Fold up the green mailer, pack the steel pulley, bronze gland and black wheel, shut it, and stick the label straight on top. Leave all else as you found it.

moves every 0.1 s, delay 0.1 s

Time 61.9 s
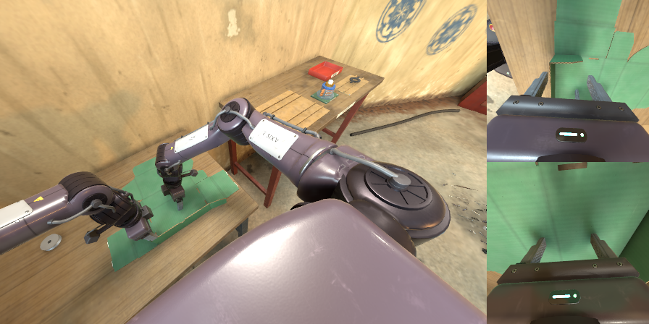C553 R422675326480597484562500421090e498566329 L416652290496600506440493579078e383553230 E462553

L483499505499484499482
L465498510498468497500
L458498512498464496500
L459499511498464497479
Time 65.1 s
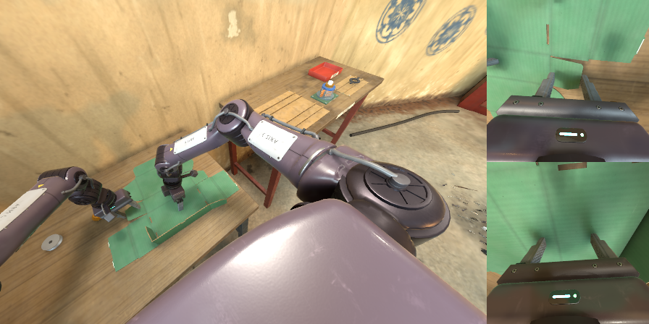C553 R422677326481597485562500421090e497566328 L380671312510599508422513439052e394573243 E462553

L513486509507501491500
L514487510507501491500
R501514496 L516490512505501493500
R502514497 L519494513504501495483
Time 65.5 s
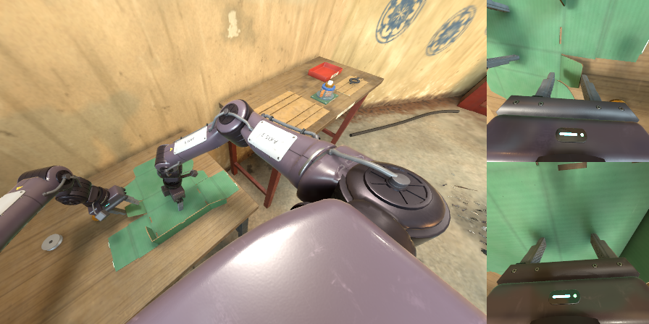C553 R422677326481597485562500421090e497566329 L383664314520597516424525440052e391571238 E462553

L525496518503501495500
L530500522503501495500
L535509525504501494500
L534520525506501493500
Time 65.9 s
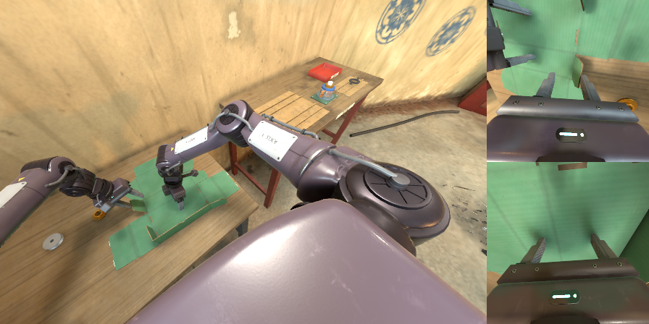C553 R422677327480597485562500421090e497567330 L390659321522596517425528440042e391570241 E462553

L525530519505501493500
L517526514505500494500
L514516511505500496500
L511515506503500497500
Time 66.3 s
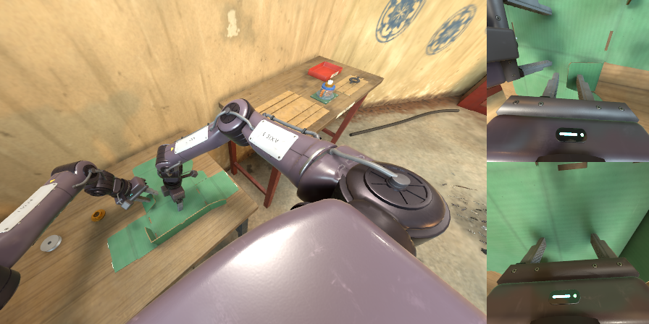C553 R422676325479597484562500421090e498566328 L400668327530592523427538443035e397576244 E462553

L506510504
L502504502
hold
hold
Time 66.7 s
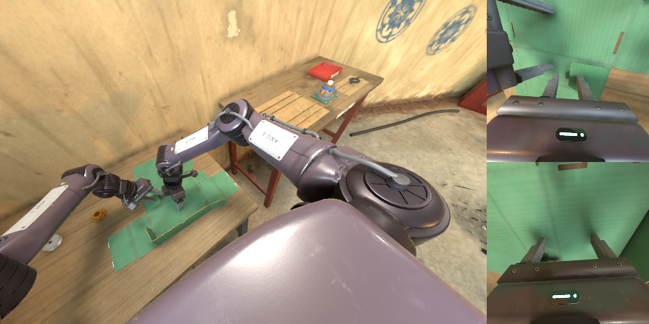C553 R422676326480597484562500421090e498566328 L403672329532591525428540444035e400579246 E462553

hold
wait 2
L499499498
L493489494499500501500
L485479489497500503500e487484492
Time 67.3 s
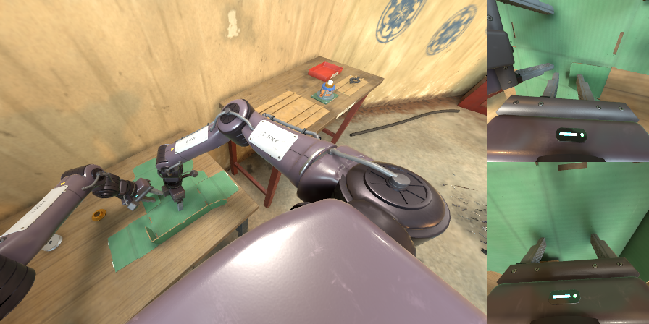C553 R422676326480597484562500421090e498566328 L403671328532591525428540444035e399579245 E462553

L479479485495500507500
L475485482493500510500
L473492479491500510500
L474495480492500509500
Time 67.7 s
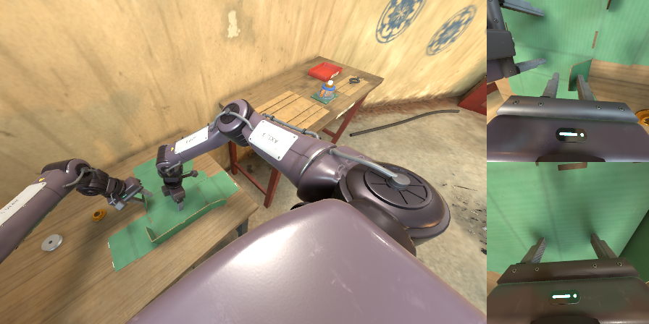C553 R422677326480597484562500421090e498566329 L394663322523596518425529441035e393572242 E462553

L483498488495500506500
L494500496
hold
hold
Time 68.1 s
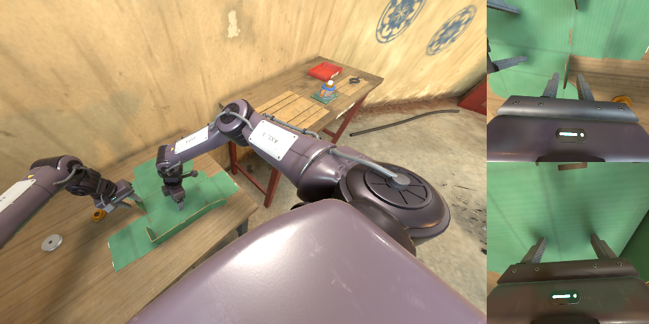C553 R422677326480597484562500421090e498566329 L387662317514598511422517439035e392569241 E462553

hold
L496492484500501500516
L491486466499501501500
L486495454499500502500
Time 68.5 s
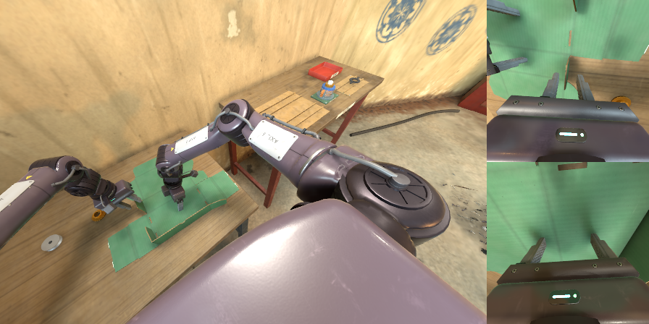C553 R422677325480597484562500421090e498566328 L387660314514599510422517440035e390569238 E462553

L486508447498500502500e481498455
L486515444498500502500e484498455
L486515446
L488519453498500501500
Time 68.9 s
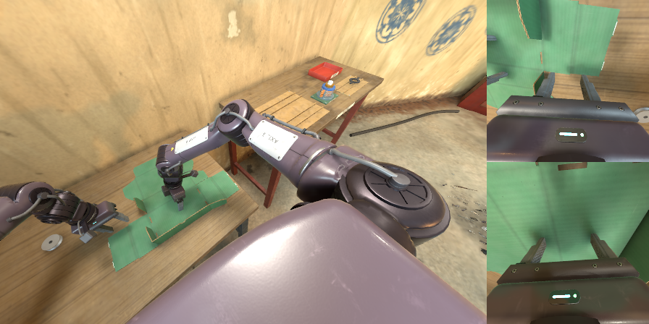C553 R422676326480597484562500421090e498566329 L381662292510599508421513440051e381567218 E462553

L491523463
L496526480499501501500
L500524495
L502520502
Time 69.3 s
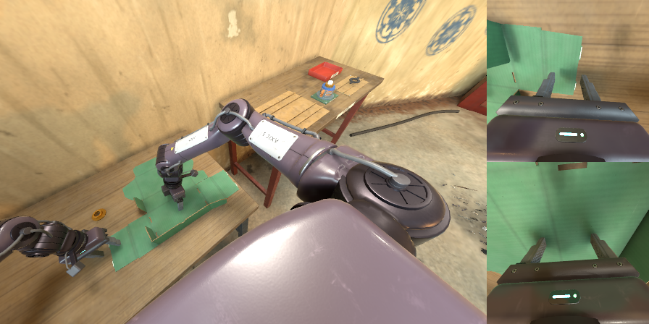C553 R422676326480597484562500421090e498566329 L377671275509599507421511440051e380569206 E462553

L502515502
L504507503
L507503505
R501514496 L509503507
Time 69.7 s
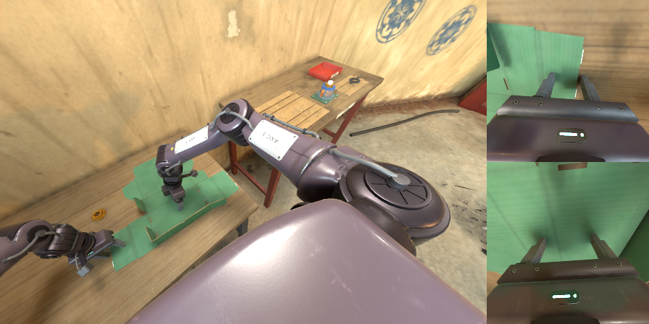C553 R422676326480597484562500421090e498566329 L377677276508600506421510440051e380572208 E462553

R499514495 L511502508
L510499507
L507497505
L507493505
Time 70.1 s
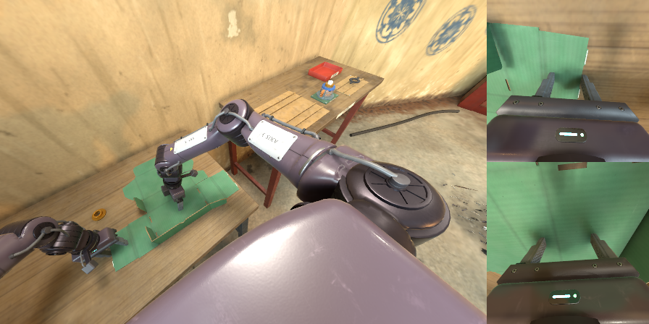C553 R422676326481597485562500421090e497566329 L379677277506600505421508439052e381573209 E462553

L507490506
L508488506502500496500
L509486507504500494500
L510485508505500493500
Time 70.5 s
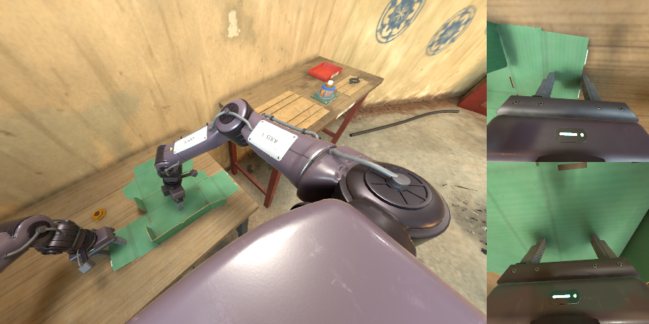C553 R422676326481597485562500421090e497566329 L379673277508600506421510439052e381571208 E462553

L511485508506501492500
L513485510507501490500
L514487511507501490500e499496493
R501514496 L516490512505501493500e499496499
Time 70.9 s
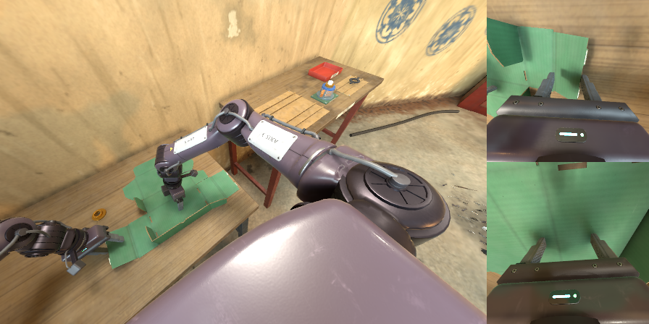C553 R422676326481597485562500421090e497566329 L381667279516598513422521440053e380569204 E462553

R502514497 L519493514504500495500
L522494517
L524496518502501496500
L524501518
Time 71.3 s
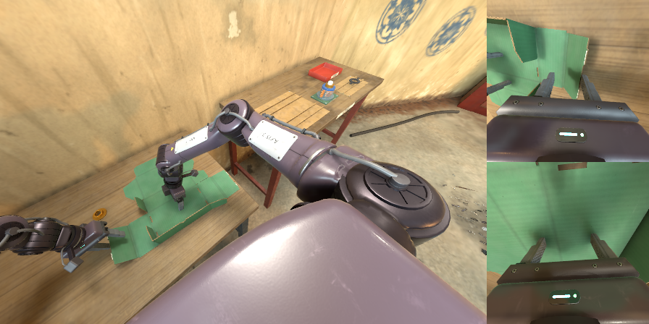C553 R423677327480597485562500421090e498566330 L385661282520597517424526441052e379567204 E462553

L520506515
L513511510
L505513504501501498500
L493514495499501502500
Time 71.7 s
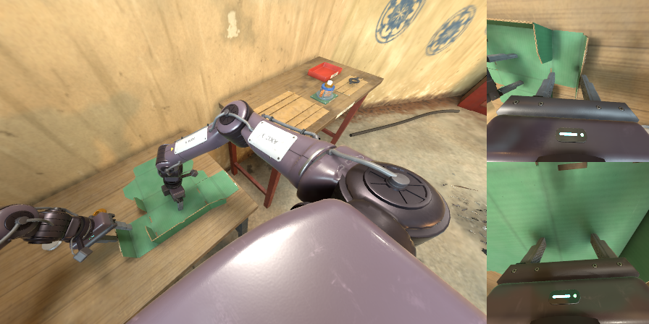C553 R421676327480597484562500421090e496567329 L390658287521596516424527441050e378568207 E462553

L483512487496501505500
L480505485495500505500
L483494487496500505500
L489491492498500504500
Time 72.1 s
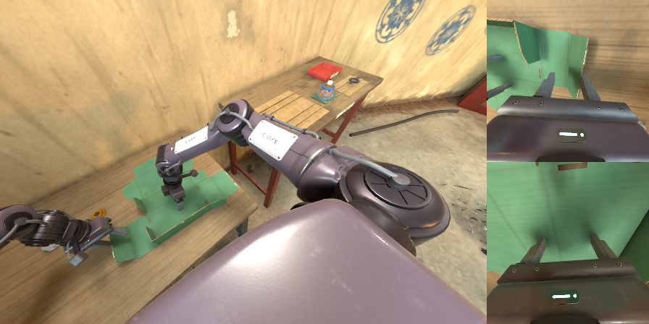C553 R422676326480597484562500421090e498566329 L385660282515598510422518440051e379567206 E462553

hold
hold
L500500501
R503512497 L502498502500503501529
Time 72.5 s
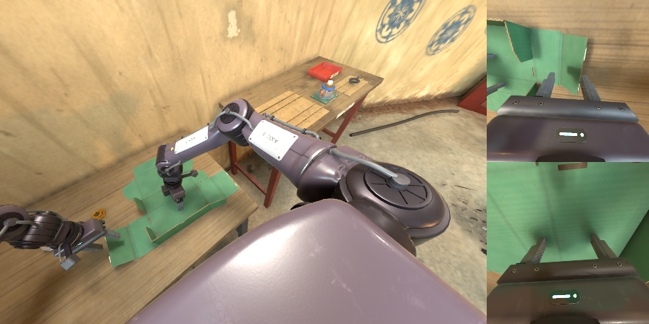C553 R422676326480597484562500421090e498566329 L382658279511599508422514440051e379565204 E462553

R502501498 L511490509498515504500
R504488502500501499481 L522481517496528508500e502488531
R518476516505510491500 L531480522497534509500e504479541
R534470531510520483460 L534484521498535507500e506473541
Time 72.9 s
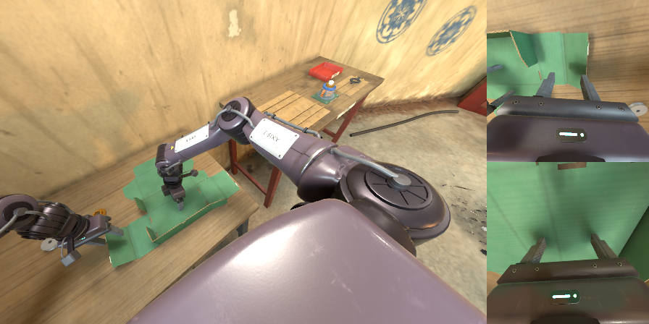C553 R424675325481597484561499421090e501564329 L388654282507600504409508458055e381563210 E462553

R534477532507528485500 L535492521499536504500e510482542
R527487529503534491500 L534500522499536502500e513493539
R519495527499536495500 L535505525500536501500e515499537
R516501525497536498500 L536505526500536500500e517500535
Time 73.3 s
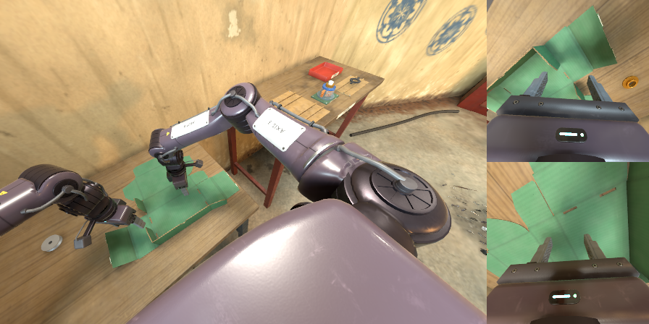C553 R435665339497600498525499403056e502558331 L402650292500600500401500512080e383555226 E462553

R514500524497536500500 L536504525500536500500e519500535
R515499523498536501500 L535506524500535500500e522501535
R515500521498536501500 L531516520500531500500e523506533
R513501522497536501500 L526528516500525500500
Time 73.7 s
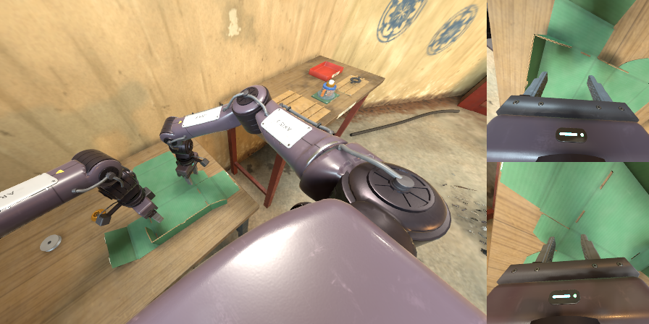C553 R442665349496600495469494405050e509562334 L417653303500600499422500563080e392555241 E462553

R512507521497536500500 L515538509500514500500
R510511520498533501500 L504541503
R506519510498520501500 L500538498501500499500
R501522502499507500500 L500531498
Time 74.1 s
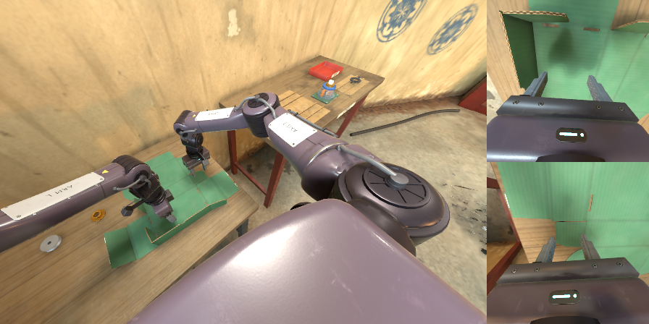C553 R446668359492599494425490435050e514567335 L424668308500600499439501579080e399562249 E462553

R498519497 L499524498501500500500
R498514496501500500500 L499519498
R497507495 L500513498
R494503496
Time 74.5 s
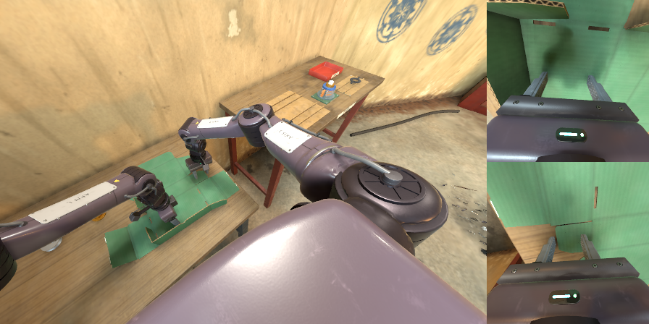C553 R446676360492599494421489440050e510573333 L424677309500600500440500580079e401568251 E462553

R492501495 L502513499
R491501494 L503513500
R491498494
R491495494
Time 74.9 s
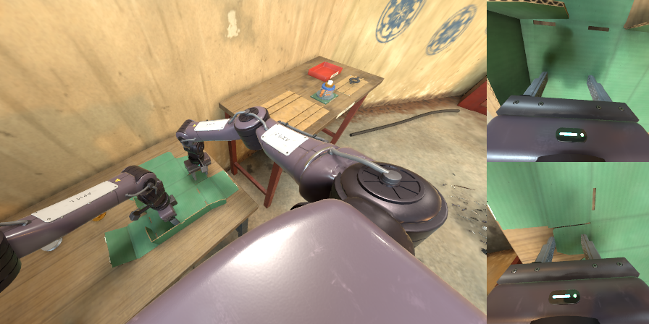C553 R445677360493600495420491440052e507573332 L423677310499600499439500580079e401568252 E462553

R491492494e499493502
R492490493 L504514500
R491488493497499504500
R490487492496499505500
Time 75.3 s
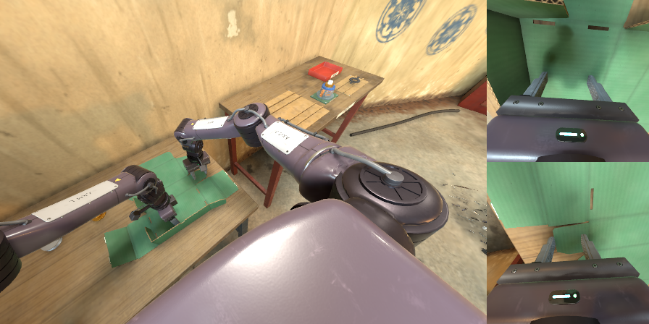C553 R444674360493600495420492440052e507571333 L423677310499600499439500579079e401568252 E462553

R489485492494499507500
R488484491493499509500
R487485490493499510500
R486487489493499510500
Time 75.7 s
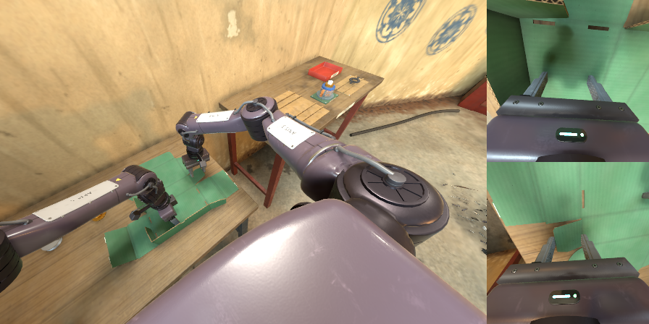C553 R443668359486599490421483441052e512568337 L423677310499600499439500579079e401568252 E462553

R484490488494499507500 L502513499
R482494486496499505484 L501513498
R476497482497500504500
R470500477497499505500 L501513498
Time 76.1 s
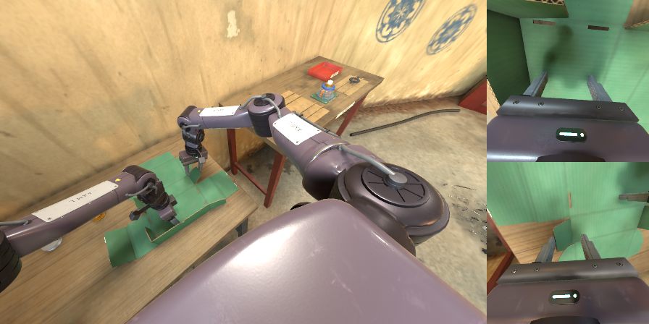C553 R439662357479597484423474442052e515567338 L422677310499600500439500579079e400568252 E462553

R466509474496498506500
R470521477495499506500
R479529484496500505500
R481522488496500506500
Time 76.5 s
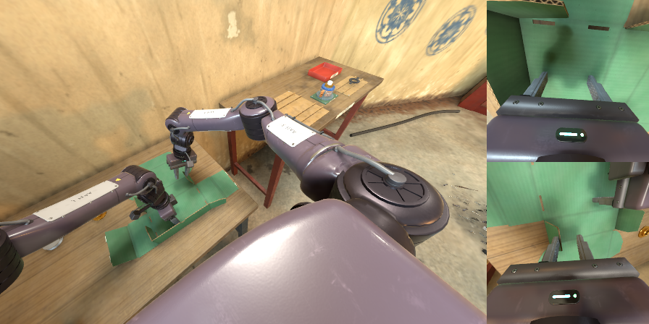C553 R428661348475595480424468443036e509569336 L423677311500600500439500580079e401569253 E462553

R486515490497500506500
R490515491
R494510494499500502500
hold
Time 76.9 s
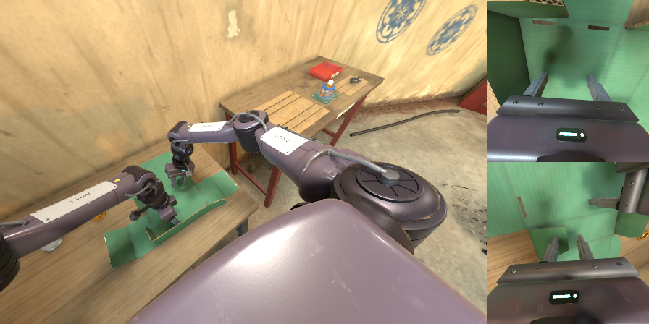C553 R422670343468592476427460445036e505575331 L423677310500600500439500579079e401568252 E462553

hold
hold
hold
hold
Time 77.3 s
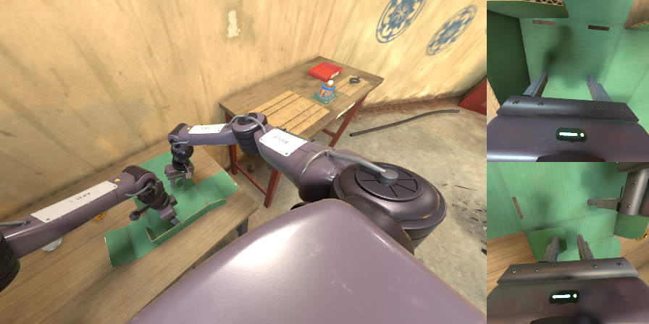C553 R421671342467591475427459445036e506576330 L423677310500600500439500579079e401568252 E462553

hold
R501499501
R507489505501500498500e505488506
R514479511503500496500e511482511
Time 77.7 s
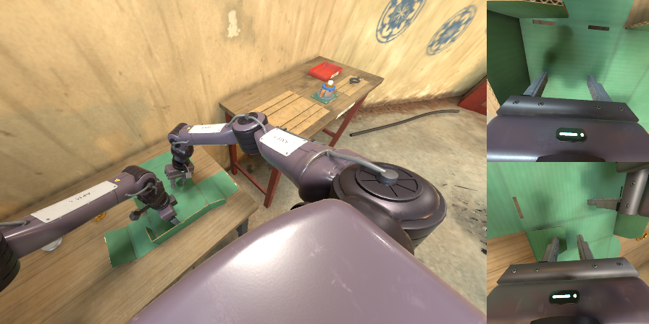C553 R422670342468591475427459445036e506576331 L423677310500600500439500579079e401568252 E462553

R521480516506500493500
R525486519507500490500
R527491521507500489500
R526495520507500490500
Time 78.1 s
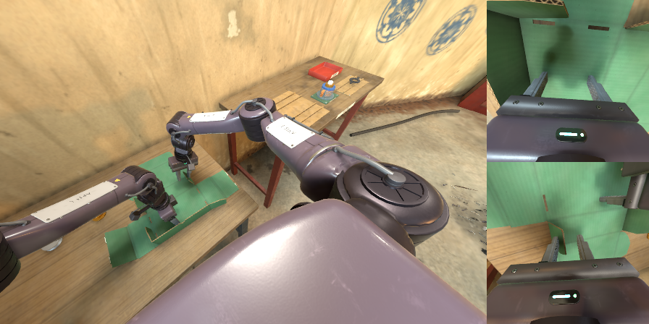C553 R431662350479596484423473442036e510569335 L423677310500600500439500579079e401568252 E462553

R517498512505500494500
hold
hold
hold
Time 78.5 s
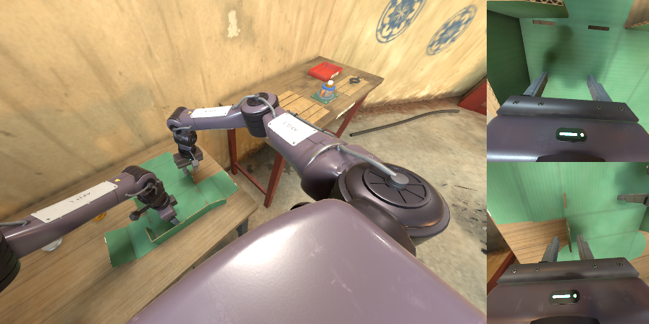C553 R437661354486598490421483441036e511566336 L423677310500600500439500579079e401568252 E462553

hold
hold
R499501501
R499502501
hold
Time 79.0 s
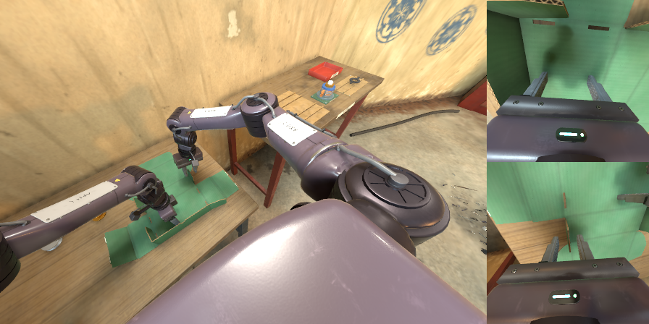C553 R437661354486598490421482441036e511566336 L423677310500600500439500579079e401568252 E462553

hold
hold
R495505504503500496497
R490510507507500493500
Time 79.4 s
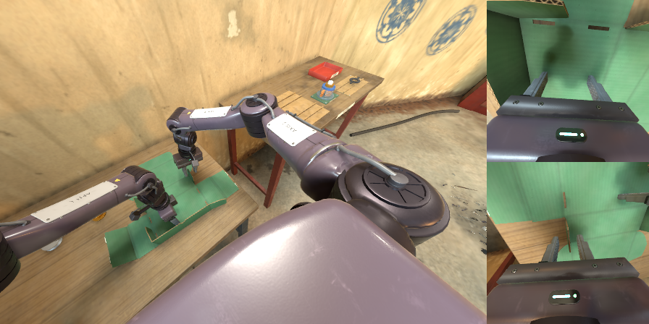C553 R437662355487599490421483441036e511566336 L423677310500600500439500579079e401568252 E462553

R487511507509499492500
R489509508508499492500
R493504505505500495497
hold
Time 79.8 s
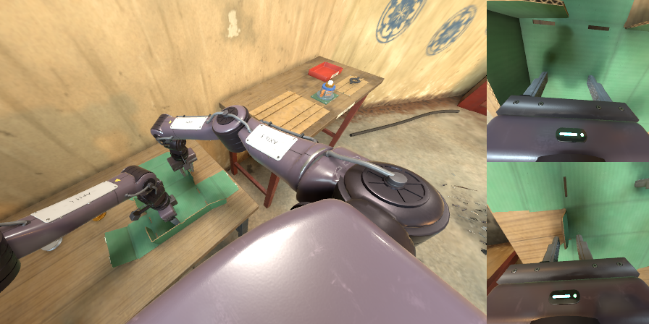C553 R432666358498600501421499439030e495568326 L424677310500600500439500579079e401568252 E462553

R501500501501500500497
hold
R501501500500500500497
hold
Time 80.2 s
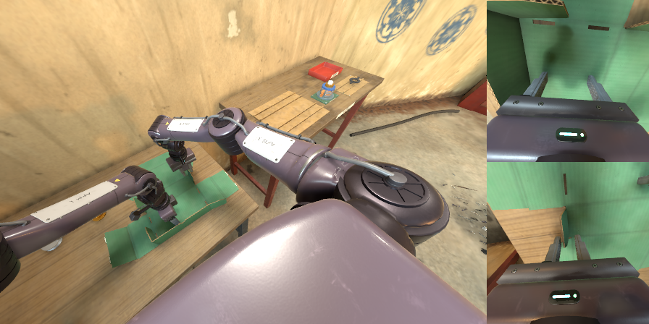C553 R432666358498600503421500439024e493569324 L423677310500600500439500579079e401568252 E462553

R500500499500500500497
hold
R501500500500500500497
hold
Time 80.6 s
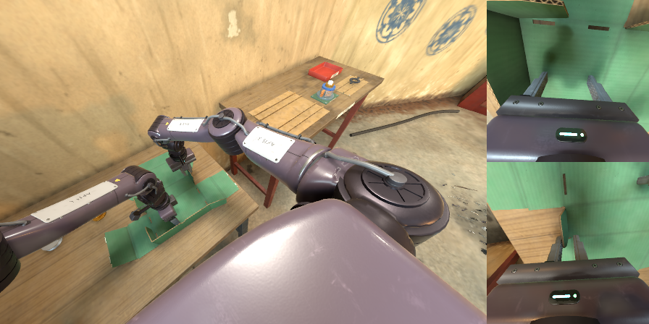C553 R432666358498600503421501439018e493569324 L423677310500600500439500579079e401568252 E462553

R501500500500500500497
hold
R500500500499500500497
hold
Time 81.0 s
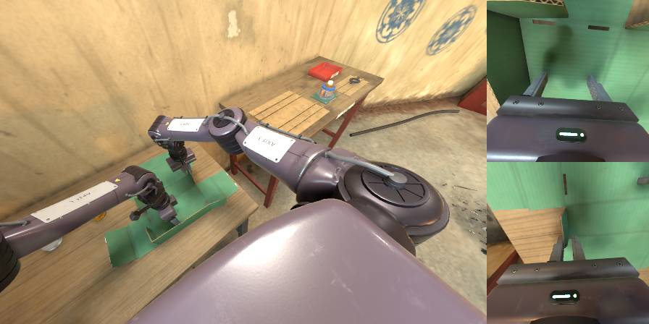C553 R432666358498600503421500439012e493568324 L423677310500600500439500579079e401568252 E462553

R501501499500500500497
hold
R501500500500500500497
hold
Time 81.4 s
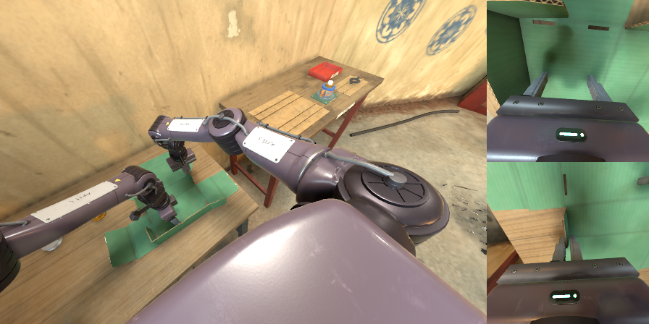C553 R432666358498600503421500439003e493569324 L423677310500600500439500579079e401568252 E462553

hold
R501499499
R505494494
R509489488
R513488484
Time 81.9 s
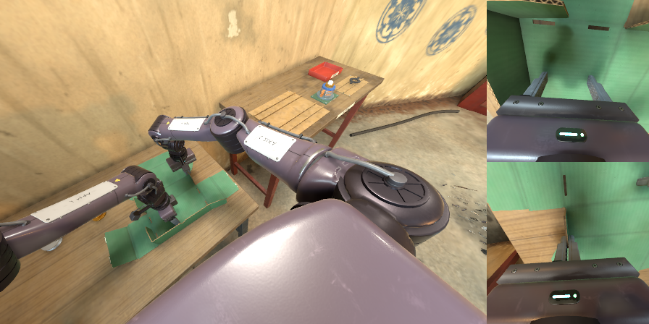C553 R433665357498600503421501439003e495568326 L424677310500600500439500579079e401568252 E462553

R514490483e520490516
R514492482499500500500 Le505505503
R515495481
R515499480
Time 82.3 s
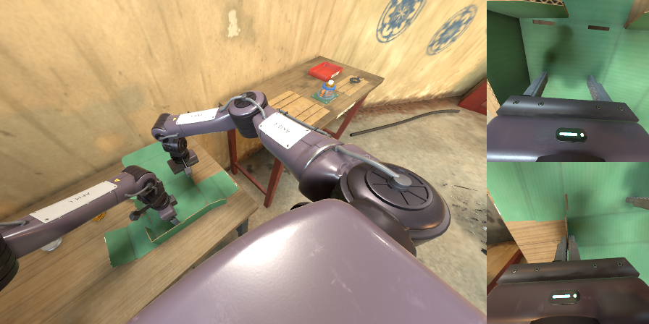C553 R437661351497600504421500439003e506563334 L424677310500600500439500580079e401568252 E462553

R515502480
R515506480
R514509481
R514513482
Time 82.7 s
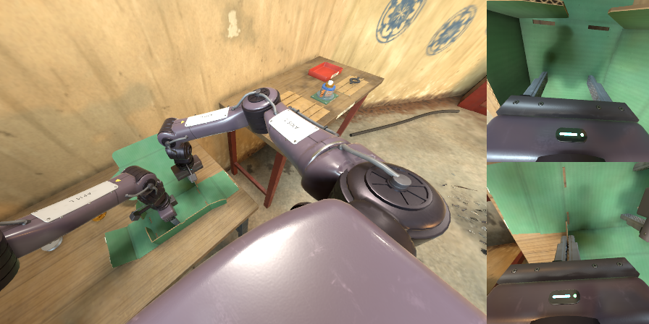C553 R443661343497600504421500439003e513563337 L423677310500600500439500580079e401568252 E462553

R513515483499500499500
R510516487505500503500
R506514492510500508500
R504513496513500510500
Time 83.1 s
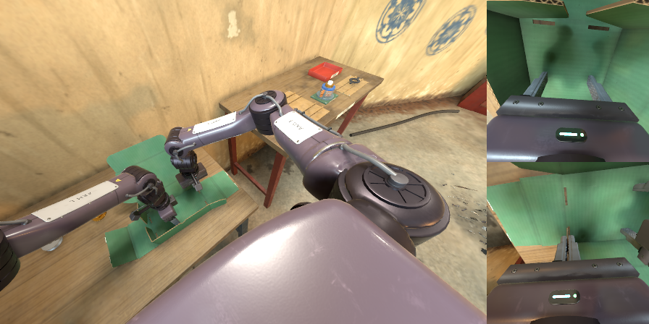C553 R447665338495600508421501439003e518566339 L423677310500600500439500580079e401568252 E462553

R501511499513500510500
R500508501507500506500
hold
R499504502
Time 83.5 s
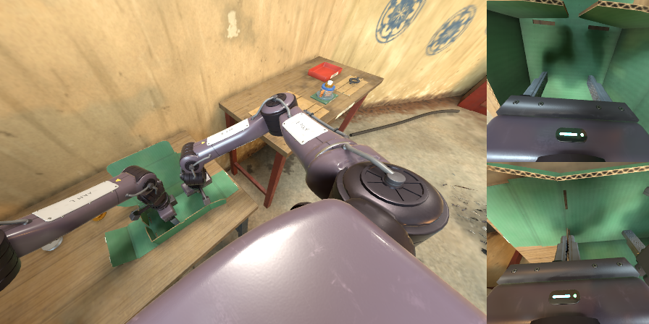C553 R448668336481595524421500439003e524568341 L423677310500600500439500580079e401568253 E462553

hold
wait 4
R499505502501500500500
R500506501503500502500
R500507501505500503500e501502500
